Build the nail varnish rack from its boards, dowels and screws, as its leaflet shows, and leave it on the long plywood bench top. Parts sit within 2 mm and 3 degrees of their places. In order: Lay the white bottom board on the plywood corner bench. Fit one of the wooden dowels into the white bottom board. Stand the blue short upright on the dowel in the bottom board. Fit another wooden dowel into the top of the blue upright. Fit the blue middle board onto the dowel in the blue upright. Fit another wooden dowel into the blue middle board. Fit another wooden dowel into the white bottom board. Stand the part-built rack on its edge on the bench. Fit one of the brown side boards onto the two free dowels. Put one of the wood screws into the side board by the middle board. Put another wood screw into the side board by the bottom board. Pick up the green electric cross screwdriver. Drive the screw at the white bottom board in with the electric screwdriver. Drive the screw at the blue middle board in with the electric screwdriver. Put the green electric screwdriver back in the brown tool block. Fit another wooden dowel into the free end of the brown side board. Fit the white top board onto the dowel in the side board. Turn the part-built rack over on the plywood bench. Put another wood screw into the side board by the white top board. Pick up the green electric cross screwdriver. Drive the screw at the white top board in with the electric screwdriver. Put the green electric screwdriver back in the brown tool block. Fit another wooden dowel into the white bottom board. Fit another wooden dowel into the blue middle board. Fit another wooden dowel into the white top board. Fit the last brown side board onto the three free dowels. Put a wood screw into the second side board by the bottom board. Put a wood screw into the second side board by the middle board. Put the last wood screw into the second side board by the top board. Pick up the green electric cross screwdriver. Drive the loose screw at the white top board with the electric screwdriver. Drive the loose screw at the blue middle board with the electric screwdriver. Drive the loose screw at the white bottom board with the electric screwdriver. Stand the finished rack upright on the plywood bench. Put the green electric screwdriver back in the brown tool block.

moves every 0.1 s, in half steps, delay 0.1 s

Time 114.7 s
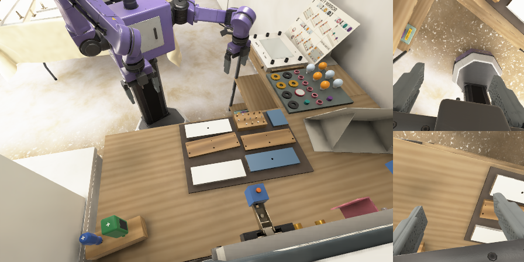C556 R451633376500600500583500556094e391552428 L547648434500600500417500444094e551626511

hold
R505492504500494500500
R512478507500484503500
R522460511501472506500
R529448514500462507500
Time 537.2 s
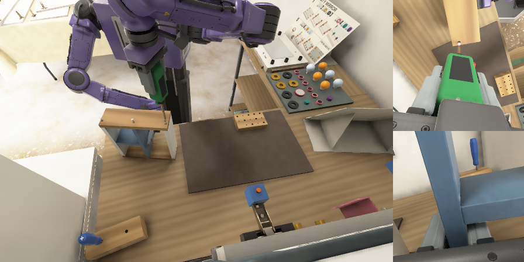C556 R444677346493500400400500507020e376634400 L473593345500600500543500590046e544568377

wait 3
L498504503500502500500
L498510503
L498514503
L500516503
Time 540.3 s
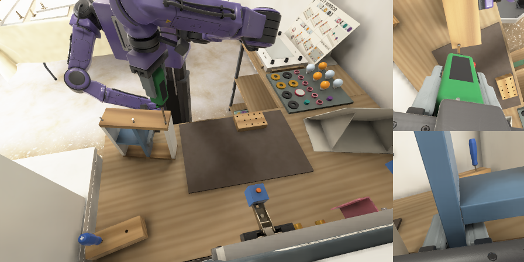C556 R444677346491500400400500509020e376634400 L473597346500600498543502590046e546571376

L501522498
hold
hold
hold
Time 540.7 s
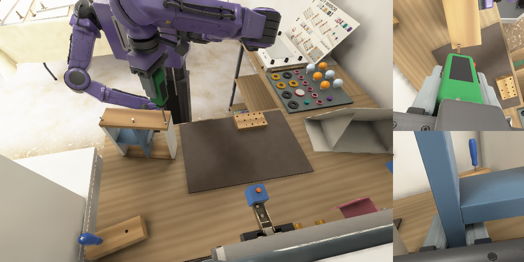C556 R444677346491500400400500509020e376634400 L473597346500600499543501590046e546571376

L500520497
hold
L501520498
L501520498
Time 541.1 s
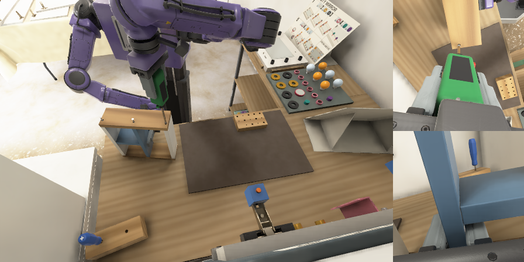C556 R444677346491500400400500509020e376634400 L473598346500600499543501590046e546571376

L501522498
hold
hold
hold
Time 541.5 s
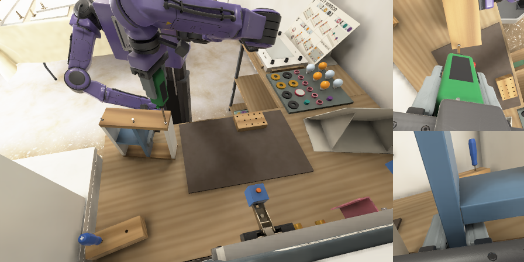C556 R444677346491500400400500509020e376634400 L473598346500600499543501590046e546572376

hold
L501522498
hold
hold
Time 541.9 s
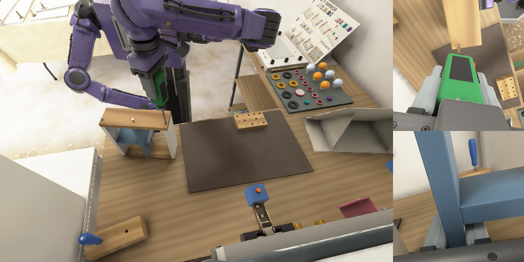C556 R444677346491500400400500509020e376634400 L473598346500600499543501590046e546572376

L500522497
hold
hold
L501522498
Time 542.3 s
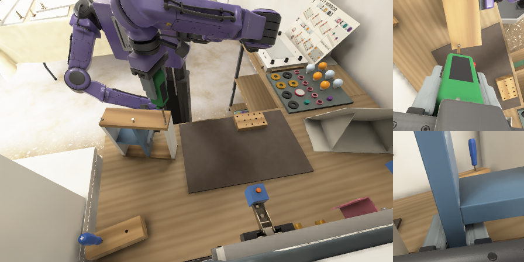C556 R444677346491500400400500509020e376634400 L473599346500600499543501590046e546572376

L501522498
hold
hold
L500522497
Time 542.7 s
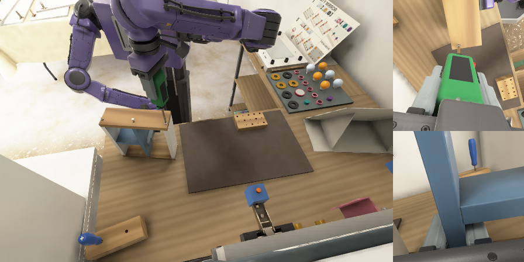C556 R444677346491500400400500509020e376634400 L473599346500600498543502590046e546572376

hold
L500522497
L501522498
L501524498
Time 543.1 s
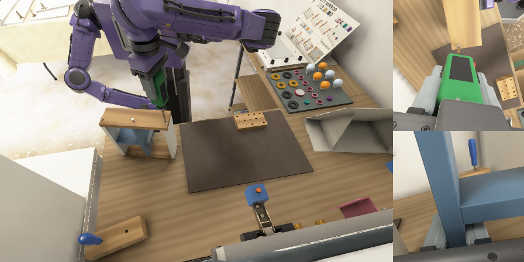C556 R444677346491500400400500509020e376634401 L473599346500600498543501590046e546572376

hold
hold
hold
L500524497
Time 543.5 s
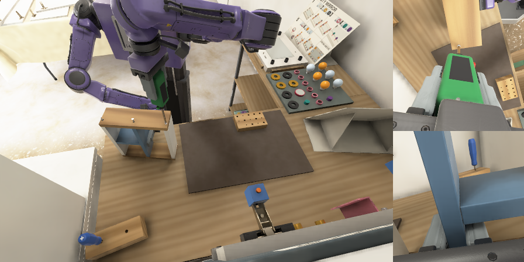C556 R444677346491500400400500509020e376634401 L473599346500600498542502591046e546572376

hold
hold
hold
L501522498503504500500
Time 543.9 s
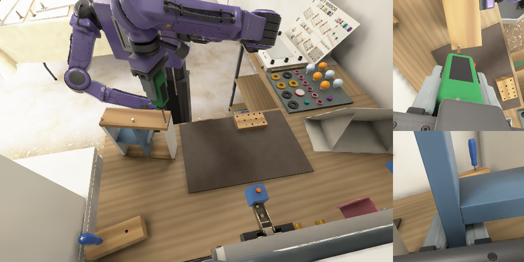C556 R444677346491500400400500509020e376634401 L473599346500600498542502591046e546572376

hold
hold
hold
L500522497
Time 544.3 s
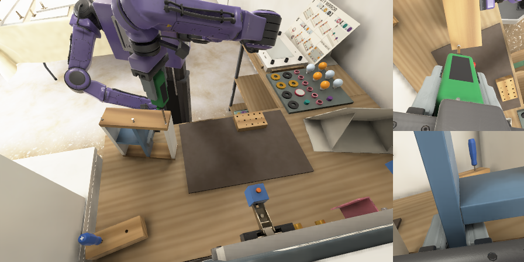C556 R444677346491500400400500509020e376634401 L473600346500600498542502591046e546573376

L500524497
hold
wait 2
L501522496
L501512496
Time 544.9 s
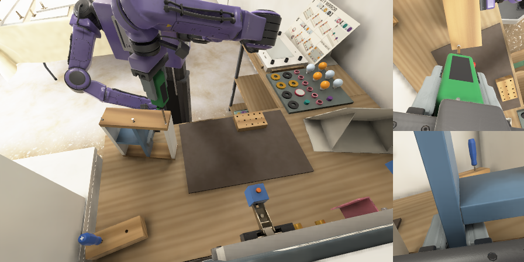C556 R444677346491500400400500509020e376635401 L473600346500600498542502591046e546573376

L500496497
L497474498
L491450498
L468432503
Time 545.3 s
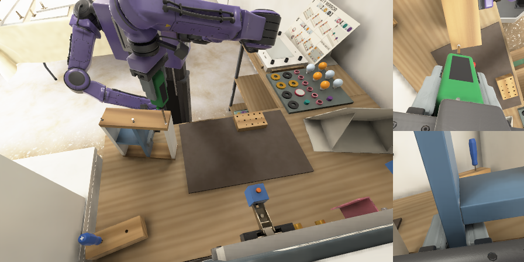C556 R444677346492500400400500508020e376634400 L472598345500600500544500590046e546572376

L438430509
L400442510
L374458511
L373484513
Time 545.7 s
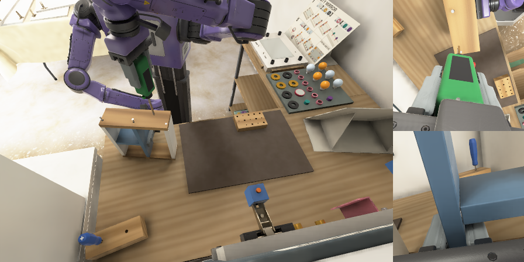C556 R444677346492500400400500508020e376634400 L461587346500600500544500590046e537564374

L390510513
L428534509
L462546504
L487536500
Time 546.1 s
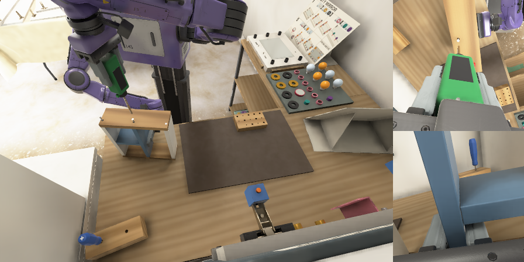C556 R444677346492500400400500508020e376634400 L444589348501600500544500590046e521562370

L497520500
hold
L502500501
hold
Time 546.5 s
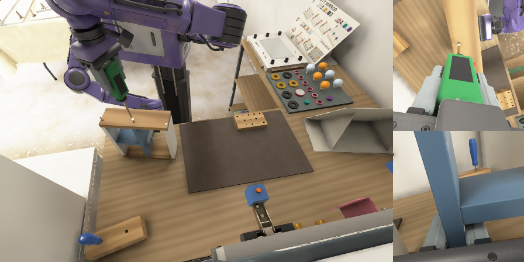C556 R444677346492500400400500508020e376634400 L443593348500600500544500590046e520565368

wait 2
L501506498
L501512498
L501516498
L501516498
